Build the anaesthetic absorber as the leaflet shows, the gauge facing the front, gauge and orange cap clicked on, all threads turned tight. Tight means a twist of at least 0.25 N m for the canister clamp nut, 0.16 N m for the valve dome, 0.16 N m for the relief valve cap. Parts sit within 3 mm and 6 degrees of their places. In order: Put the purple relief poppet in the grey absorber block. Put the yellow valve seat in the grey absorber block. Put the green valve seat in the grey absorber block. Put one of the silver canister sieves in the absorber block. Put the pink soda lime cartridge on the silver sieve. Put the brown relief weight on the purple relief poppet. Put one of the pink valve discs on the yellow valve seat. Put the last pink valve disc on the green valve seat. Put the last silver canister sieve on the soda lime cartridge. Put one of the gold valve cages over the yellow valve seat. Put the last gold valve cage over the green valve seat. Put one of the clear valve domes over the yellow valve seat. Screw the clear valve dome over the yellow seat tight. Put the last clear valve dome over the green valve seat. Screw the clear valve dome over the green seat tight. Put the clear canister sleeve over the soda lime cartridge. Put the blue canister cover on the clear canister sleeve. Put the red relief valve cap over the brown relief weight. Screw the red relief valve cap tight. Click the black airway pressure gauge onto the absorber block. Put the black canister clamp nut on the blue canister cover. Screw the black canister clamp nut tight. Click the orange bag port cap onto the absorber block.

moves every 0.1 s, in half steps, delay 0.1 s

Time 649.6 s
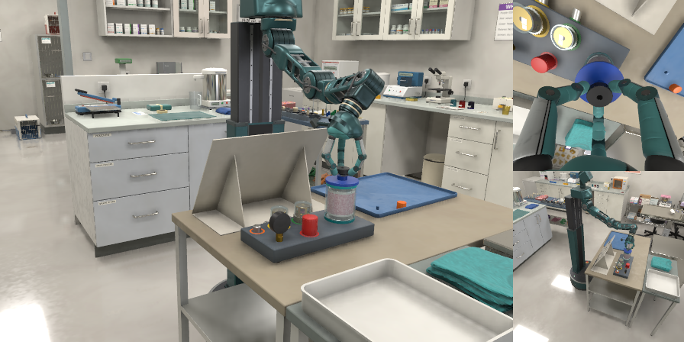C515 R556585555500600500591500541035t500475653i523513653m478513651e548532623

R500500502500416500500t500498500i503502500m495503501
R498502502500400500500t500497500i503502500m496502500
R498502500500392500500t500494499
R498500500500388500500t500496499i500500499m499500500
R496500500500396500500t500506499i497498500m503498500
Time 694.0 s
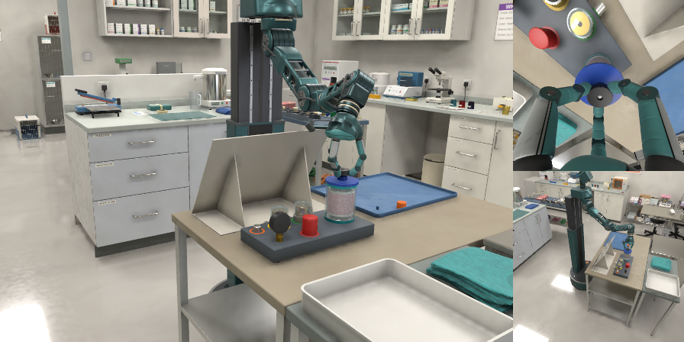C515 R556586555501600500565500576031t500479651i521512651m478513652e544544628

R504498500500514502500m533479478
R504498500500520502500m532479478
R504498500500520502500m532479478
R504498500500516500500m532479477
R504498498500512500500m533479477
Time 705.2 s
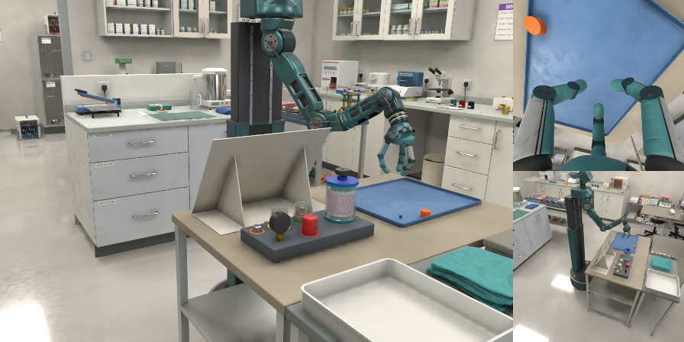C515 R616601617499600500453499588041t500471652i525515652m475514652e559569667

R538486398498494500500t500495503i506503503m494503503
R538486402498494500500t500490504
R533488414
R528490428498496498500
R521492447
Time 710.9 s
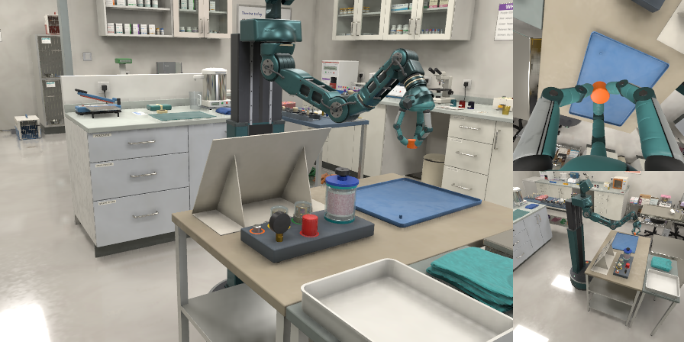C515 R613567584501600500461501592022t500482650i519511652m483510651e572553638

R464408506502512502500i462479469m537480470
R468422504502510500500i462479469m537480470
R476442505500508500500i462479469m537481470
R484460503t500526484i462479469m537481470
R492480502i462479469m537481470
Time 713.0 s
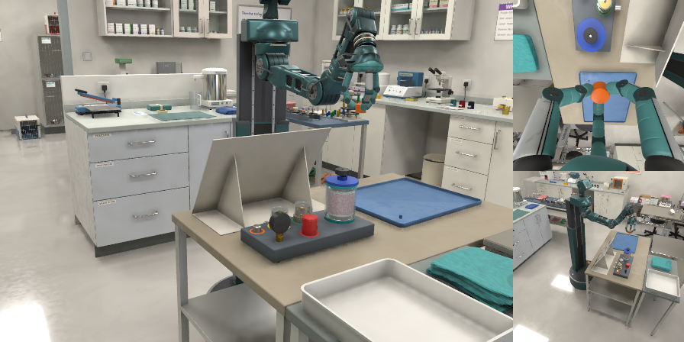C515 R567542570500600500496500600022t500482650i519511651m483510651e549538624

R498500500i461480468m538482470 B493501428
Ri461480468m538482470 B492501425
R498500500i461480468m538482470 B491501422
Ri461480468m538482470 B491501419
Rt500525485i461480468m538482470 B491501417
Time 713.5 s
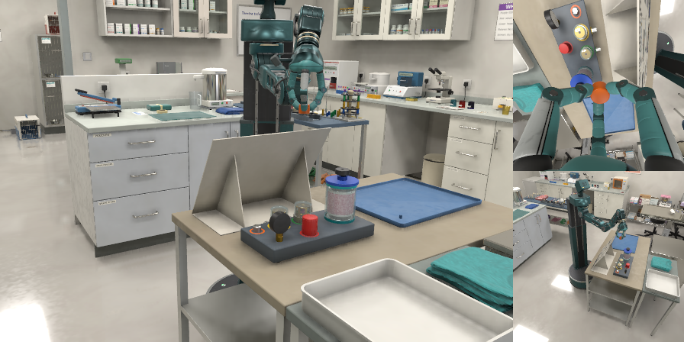C515 R529542564500600500520500598022t500482650i519511651m483510651e522538620

Ri461480467m538482469 B491501415
Ri461480467m538482469 B491501415
R500500500i461480467m538482469 B491501414
Ri461480469m538482470 B491501413
Ri461480469m538483470 B491501413
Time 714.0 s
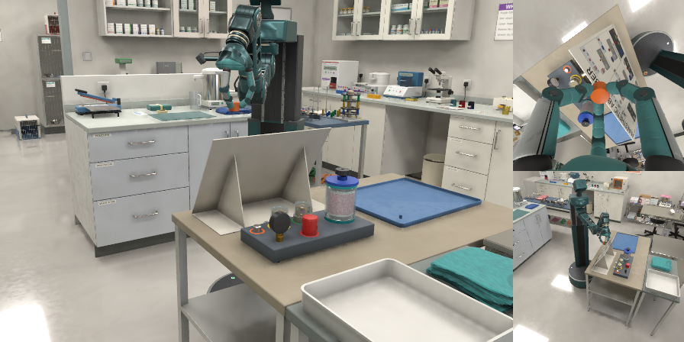C515 R476542572500600500552500586022t500482650i519511651m483510651e490538626

Ri461480468m539483469 B490501415
Ri461480468m539483469 B491501417
Ri461480468m539483469 B491501419
Ri461480468m539483469 B492501421
Ri461480468m539483469 B492501424
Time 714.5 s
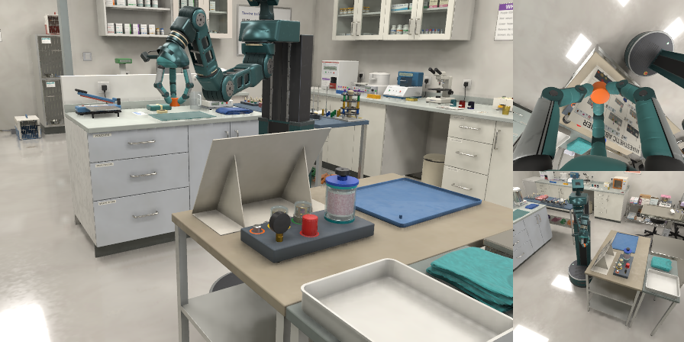C515 R432542595500600500576500565022t500482650i519511651m483510651e462538641

Rt500525486i461480468m539483469 B492501427
Ri461480468m539483469 B492501431
Ri461480468m539483469 B493501435
Ri461480468m539483469 B494501441
R502500498i461480468m539483469 B494501445
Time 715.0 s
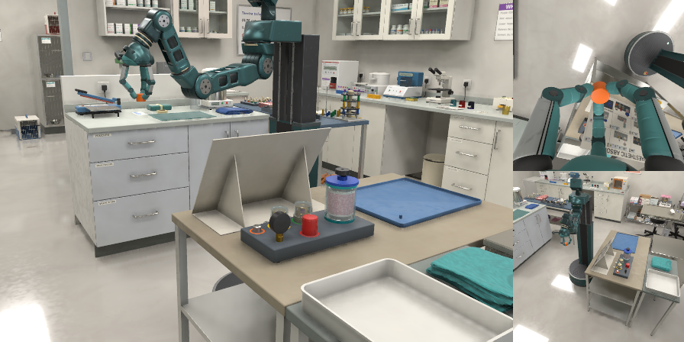C515 R401542624500600500590500543022t500482651i519511651m483510651e443538661

Ri461480468m539483469 B495501451
Ri461480468m539483469 B496501456
Ri461480468m539483469 B496501462
R500500498t500524486i461480468m539483469 B497501468
Ri461480468m539483469 B497501475
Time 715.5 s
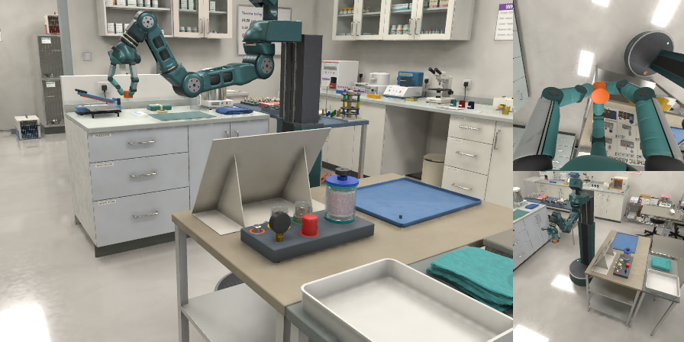C515 R386542647500600500597500526022t500482651i519511651m483510651e434538676

Ri461480468m539483469 B498501481
R500500498i461480468m539483469 B499501488
R502500498i461480468m539483469 B500501495
Ri461480468m539483469 B502501499
Ri461480468m539483469 B507501501
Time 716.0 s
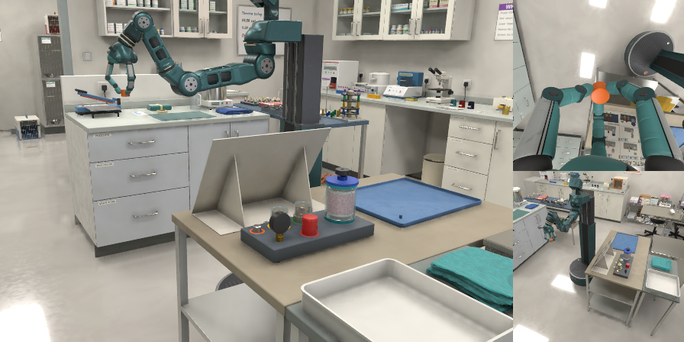C515 R382542655500600500598500520022t500482651i519511651m483510651e431538681

Ri461480468m539483469 B514501502
Ri461480468m539483469 B520501502
Ri461480468m539483469 B526500501
Ri461480468m539483469 B532500500
Rt501524487i461480468m539483469 B538500502
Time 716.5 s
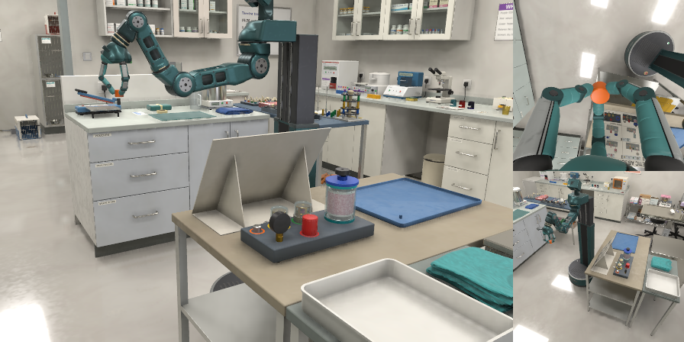C515 R377542649499600500597501522022t500482651i519511651m483510651e425538677

Ri461480468m539483469 B543500505
Ri461480468m539483469 B547500506
Ri461480468m539483469 B552500507
Ri461481468m539484469 B557500508
Ri461481468m539484469 B561500510
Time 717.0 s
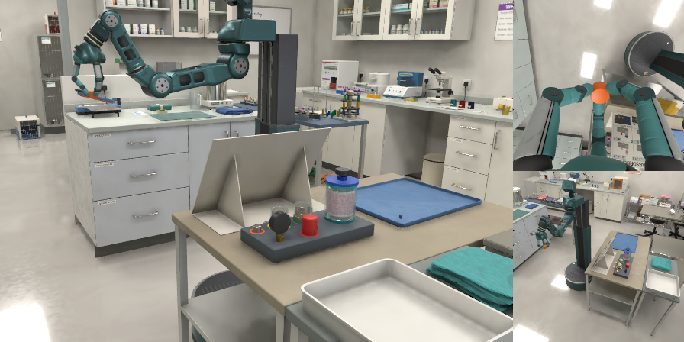C515 R360542639499600500597501525022t500482651i519511651m483510651e405538666

Ri461481468m539484469 B564500511
Ri461481468m539484469 B567500512
Ri461481468m539484469 B569500514
Rt501523487i460481468m539484469 B571500515
Ri460481468m539484469 B574500516
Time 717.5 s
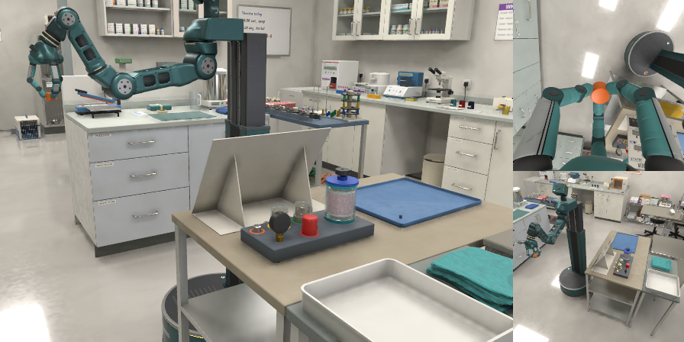C515 R329542618499600500595500530022t500482651i519511651m483510651e376538648

Ri460481468m539484469 B575501517
Rt501523487i460481467m539484469 B575501518
Rt501523487i460481467m539484469 B575501517
Rt501523487i460481467m539484469 B574501515
Rt501523487i460481467m540484469 B573501516
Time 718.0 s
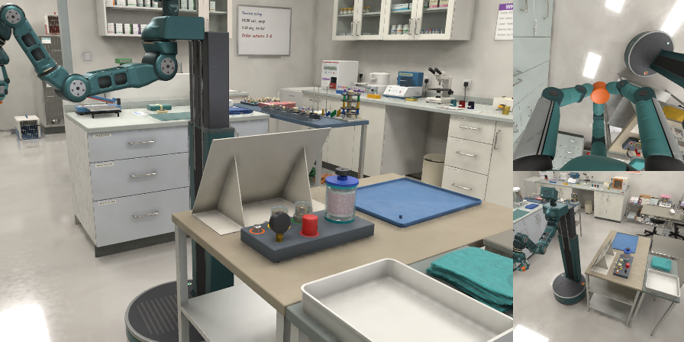C515 R299542593500600500594500535022t500482651i519511651m483510651e344538626

Rt501523487i460481467m540484469 B572501515
Rt501523487i460481467m540484469 B570501516
Rt501523487i460481467m540484469 B567501515
Rt501523487i460481467m540484469 B564501514
Rt501523487i460481467m540484469 B560500513
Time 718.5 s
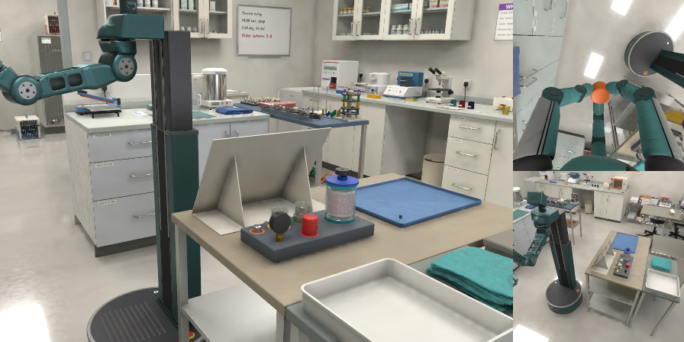C515 R272543567500600500591500541022t500482651i519511651m483510651e315538603

Rt501523487i460481467m540484469 B556500512
Rt501523487i460481467m540484469 B552500512
Rt501523487i460481467m540484469 B548500512
Rt501523487i460481467m540484469 B543500510
R502498500i460481467m540484469 B538500509
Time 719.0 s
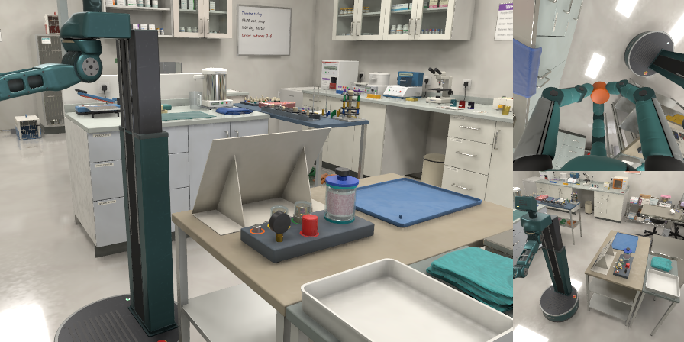C515 R252542547500600500589500545022t500482651i519511651m483510651e293538585

Ri460481467m540484469 B532500508
Rt501523488i460481467m540484469 B526500506
Rt501522488i460481467m540484469 B520500505
Rt501522488i460481467m540484469 B514500503
Ri460481467m540484469 B507500502
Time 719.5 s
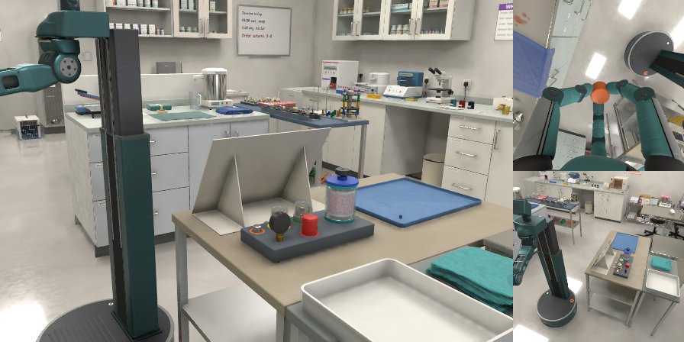C515 R241542534500600500588500547022t500482651i519511651m483510651e281538574

Ri460481467m540485469 B502500502
Rt501522488i460481467m540485469 B502500504
Rt501522488i460481467m540485469 B504500509
Rt501522488i460481467m540485469 B506500514
Rt501522488i460481467m540485469 B508500520
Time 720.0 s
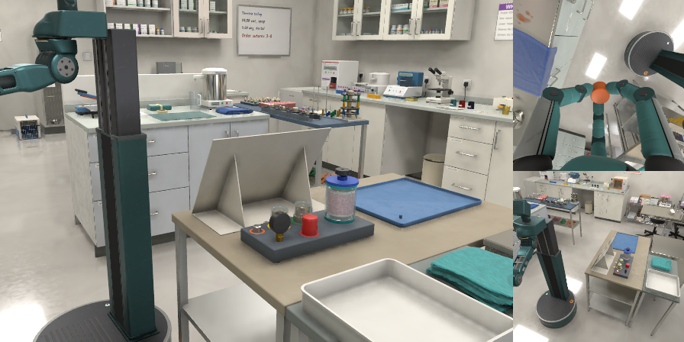C515 R241542532499600500588501548022t500482651i519511651m483510651e280538571

Rt501522488i460481467m540485469 B510500524
R502500498t501522488i460481467m540485469 B512500529
R502500500500498500500t501522488i460481467m540485469 B514501534
R502500500t501522488i460481467m540485469 B516501538
R500500498t501522488i460481467m540485469 B518501542
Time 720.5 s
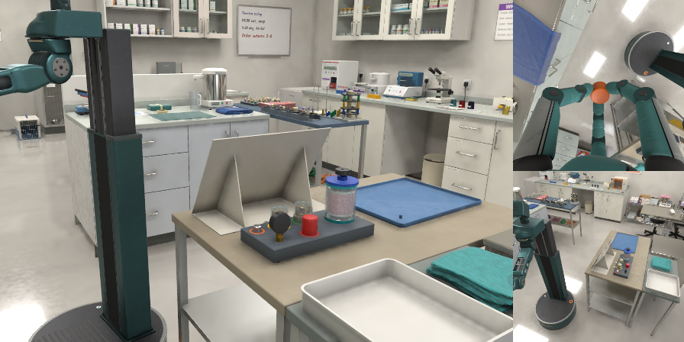C515 R249542519500600500582500557022t500482651i519511651m483510651e284538562

Rt501522488i460481467m540485469 B520501546
Rt501522488i460481467m540485469 B522501551
Rt501522488i460481467m540485469 B523501554
Rt501522488i460481467m540485469 B525501558
Rt501522488i460481467m540485469 B526502562
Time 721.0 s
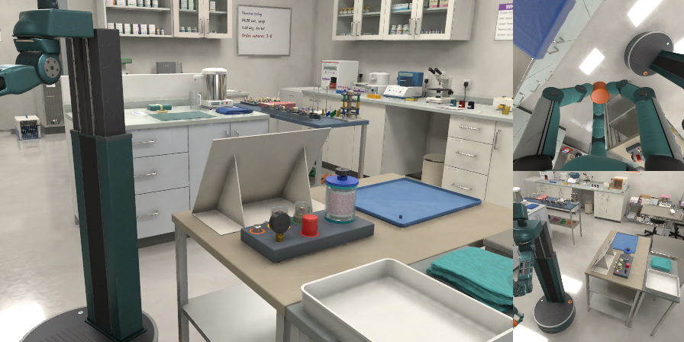C515 R265542496500600500571500571022t500482651i519511651m483510651e292538544

R502500498t501522488i460481467m540485469 B528502567
Rt501522488i460481467m540485469 B529502569
Rt501522488i460481467m540485469 B530502570
Rt501522488i460481467m540485469 B531502574
Rt501522488i460481467m540485469 B533503577
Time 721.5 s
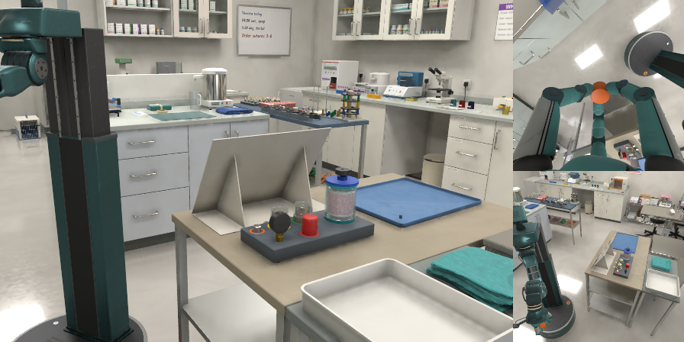C515 R295542470500600500551500586022t500482651i519511651m483510651e309538524

Rt501522488i460481467m540485469 B534503580
Ri460481467m540485469 B535503581
Ri460481467m540485469 B535503582
Ri460481467m540485469 B536503584
R502500502i460481467m540485469 B536503585
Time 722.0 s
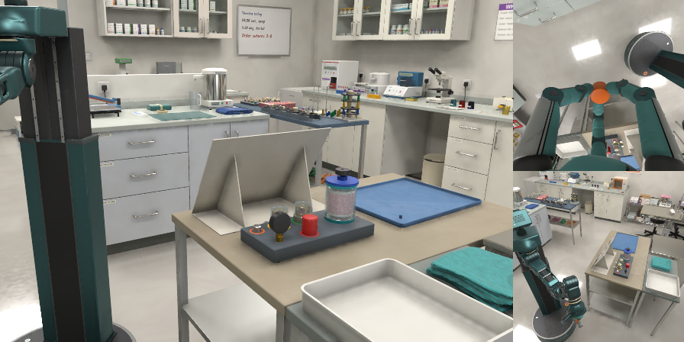C515 R338542449500600500523500597022t500482651i519511651m483510651e336538505

Rt501521489i460481467m540485469 B537503586
Rt501521489i460481467m540485469 B537504588
Rt501521489i460481467m540485469 B537504588
Rt501521489i460481467m540485469 B537504587
Rt501521489i460481467m540486469 B537504585
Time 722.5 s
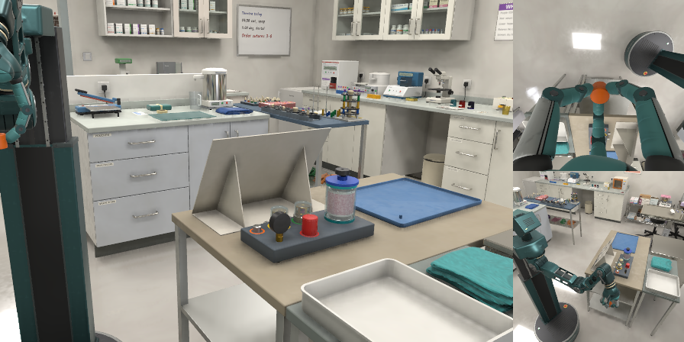C515 R390542443500600500490500600022t500482651i519511651m483510651e369538495

Rt501521488i460481466m540486469 B537504585
Rt501521488i460481466m540486469 B536504584
Rt501521488i460481466m540486469 B536504583
Rt501521489i460481467m540486469 B535504582
Rt501521489i460481467m540486469 B534504580
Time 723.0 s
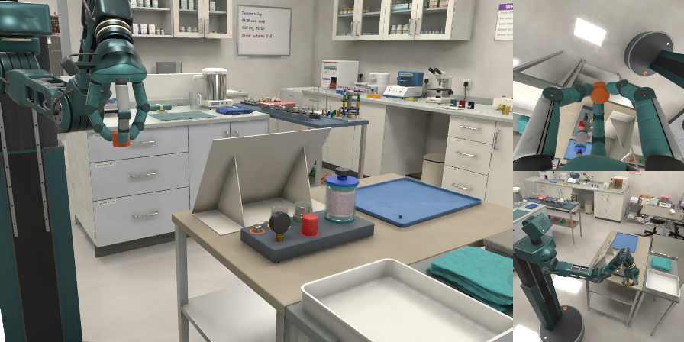C515 R440542453500600500459500591022t500482651i519511651m483510651e404538496

Rt501521489i460481467m540486469 B534504578
Rt501521489i460481467m540486469 B533503574
Rt501521489i460481467m540486469 B532503571
Rt501521489i460481467m540486469 B530503569
Rt501521489i460481467m540486469 B529503566
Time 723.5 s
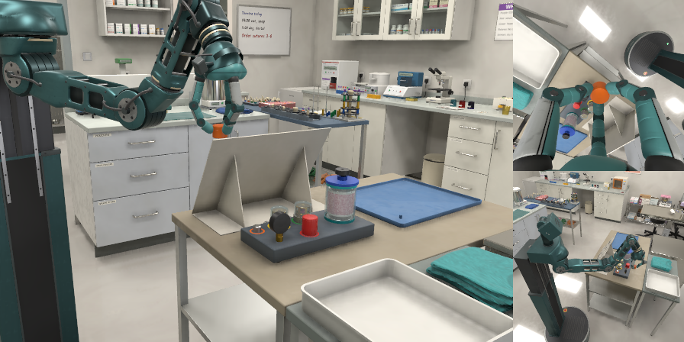C515 R481542477500600500434500575022t500482651i519511651m483510651e434538507

Rt501521489i460481467m540486469 B528503561
Rt501521489i460481466m540486469 B526502557
R500500498t501521489i460481466m540486469 B525502553
Rt501521489i460481466m540486469 B523502551
R498498500t501521489i460481466m540486469 B522502548
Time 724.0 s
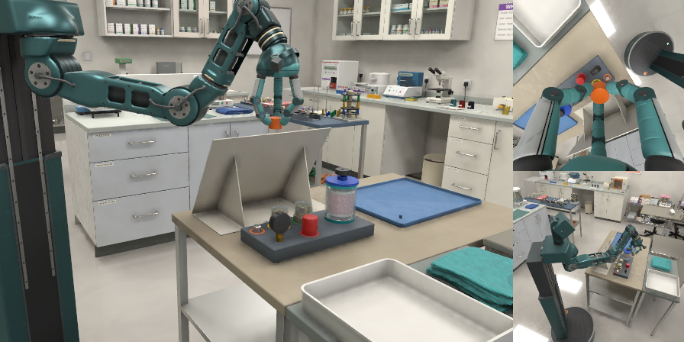C515 R507542503500600499418500558022t500482651i519511651m483510651e455538522

Rt501521489i460481466m540486469 B520502543
Rt501521489i460481466m540486469 B518501538
Rt501521489i460481466m540486469 B516501534
Rt501521489i460481466m540486469 B515501532
R498500498t501521489i460481466m540486469 B513501528
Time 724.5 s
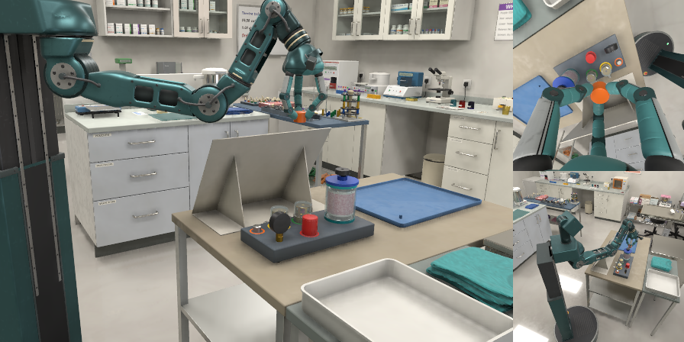C515 R523542527500600499409500542022t500482651i519511651m483510651e468538536

Rt501521489i460481466m541486469 B510501523
Rt501521489i460481466m541486469 B508501519
R498498498t501521489i460481466m541486469 B507501516
Rt501521489i460481466m541486469 B505501512
Rt501521489i460481466m541486469 B502501507
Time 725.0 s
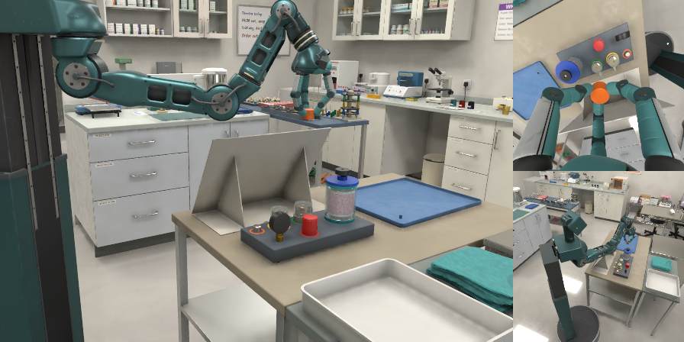C515 R530542541500600500405500532022t500482651i519511651m483510651e474538543

Rt501521489i460481466m541486469
Rt501521489i460481466m541486469
Rt501521489i460481466m541486469
Rt501521489i460481466m541486469
R500500500t501521489i460481466m541486469
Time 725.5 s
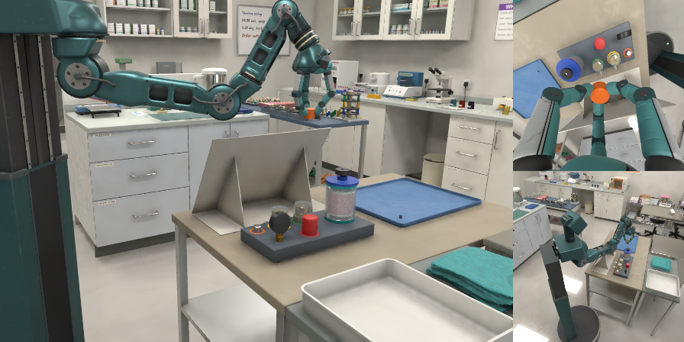C515 R530542542500600500405500532022t500482651i519511651m483510651e474538544

Rt501521489i460481466m541487469
Rt501520489i460481466m541487469
Rt501520489i460481466m541487469
Rt501520489i460481466m541487469
Rt501520489i460481466m541487469
Rt501520489i460481466m541487469
R500494500t501520489i460481466m541487469e500494500
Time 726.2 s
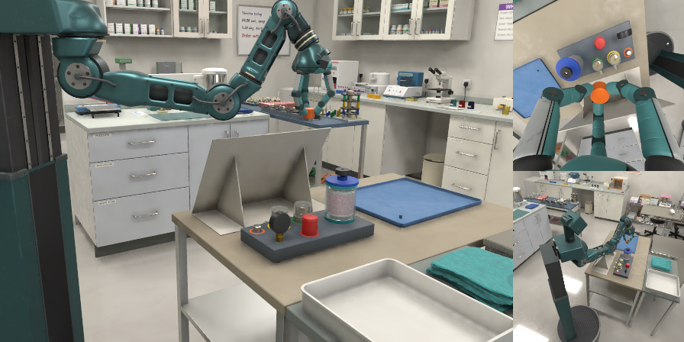C515 R530542542500600500405500531022t500482651i519511651m483510651e474538545

R500480500t501520489i460481466m541487469e500480500
R500464500t501520489i460481466m541487469e500464500
R498450500t501520489i460481466m541487469e500452500
R498442500t501520489i460481466m541487469e502444500
R500446500t501520489i460481466m541487469e502448500
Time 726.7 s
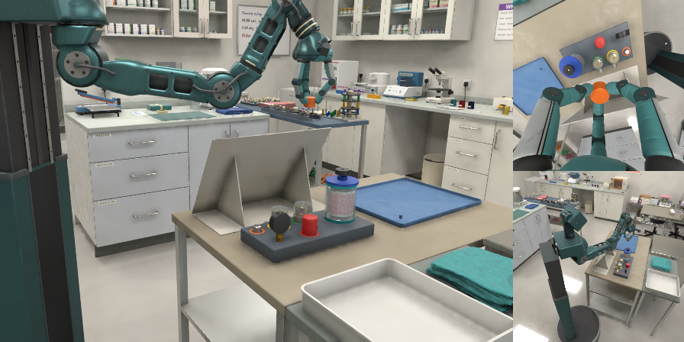C515 R530534542500600500405500531022t500482651i519511651m483510651e474531545

R500460500t501520489i460481466m541487469e500460500
R500464500t501520489i460481466m541487469e500462500
R500460500t501520489i460481466m541487469e500460500
R500460500t501520489i460481466m541487469e500460500
R500464500t501520489i460482466m541487469e500462500
